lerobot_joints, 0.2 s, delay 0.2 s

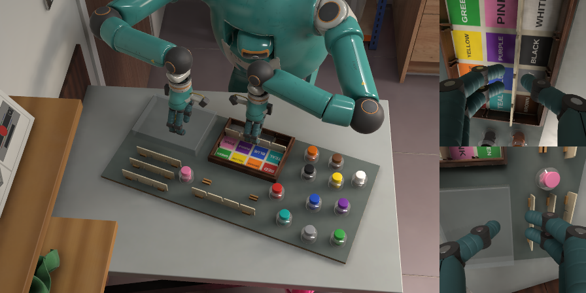R joints 109 46 -64 101 90 -98 75, 488 -43 147, 7 1 -100, 99 7 7, 29, tips 0 -24 145, 12 22 146, -12 22 146. L joints 88 60 -57 135 -100 98 -84, 374 131 62, 11 1 -99, -99 -7 -11, 18, tips 0 18 144, 12 -17 146, -12 -17 146. Torso joints 406. Base. Camera 1479 630 1577, -53 -30 -79, -45 89 -3
{"right_j1.pos": 109.1, "right_j2.pos": 45.8, "right_j3.pos": -63.6, "right_j4.pos": 100.9, "right_j5.pos": 90.4, "right_j6.pos": -98.1, "right_j7.pos": 75.1, "right_grip.pos": 23, "right_thumb_x.pos": 0.0, "right_thumb_y.pos": -23.7, "right_thumb_z.pos": 145.1, "right_index_x.pos": 11.5, "right_index_y.pos": 22.3, "right_index_z.pos": 146.2, "right_middle_x.pos": -11.5, "right_middle_y.pos": 22.3, "right_middle_z.pos": 146.2, "left_j1.pos": 87.6, "left_j2.pos": 59.5, "left_j3.pos": -57.4, "left_j4.pos": 135.0, "left_j5.pos": -100.1, "left_j6.pos": 98.4, "left_j7.pos": -83.6, "left_grip.pos": 15, "left_thumb_x.pos": 0.0, "left_thumb_y.pos": 18.3, "left_thumb_z.pos": 144.5, "left_index_x.pos": 11.5, "left_index_y.pos": -17.2, "left_index_z.pos": 145.9, "left_middle_x.pos": -11.5, "left_middle_y.pos": -17.3, "left_middle_z.pos": 145.9, "t1.pos": 405.9, "forward.pos": 0.0, "left.pos": 0.0, "turn_left.pos": 0.0}

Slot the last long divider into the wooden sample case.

{"right_j1.pos": 109.1, "right_j2.pos": 45.8, "right_j3.pos": -63.6, "right_j4.pos": 100.9, "right_j5.pos": 90.4, "right_j6.pos": -98.1, "right_j7.pos": 75.1, "right_grip.pos": 23, "right_thumb_x.pos": 0.0, "right_thumb_y.pos": -24.0, "right_thumb_z.pos": 145.2, "right_index_x.pos": 11.5, "right_index_y.pos": 23.3, "right_index_z.pos": 146.1, "right_middle_x.pos": -11.5, "right_middle_y.pos": 23.3, "right_middle_z.pos": 146.1, "left_j1.pos": 92.4, "left_j2.pos": 59.3, "left_j3.pos": -54.7, "left_j4.pos": 123.1, "left_j5.pos": -95.0, "left_j6.pos": 100.2, "left_j7.pos": -93.6, "left_grip.pos": 17, "left_thumb_x.pos": 0.0, "left_thumb_y.pos": 19.1, "left_thumb_z.pos": 145.1, "left_index_x.pos": 11.5, "left_index_y.pos": -19.1, "left_index_z.pos": 146.9, "left_middle_x.pos": -11.5, "left_middle_y.pos": -19.2, "left_middle_z.pos": 146.9, "t1.pos": 405.9, "forward.pos": -0.1, "left.pos": -0.2, "turn_left.pos": 0.0}
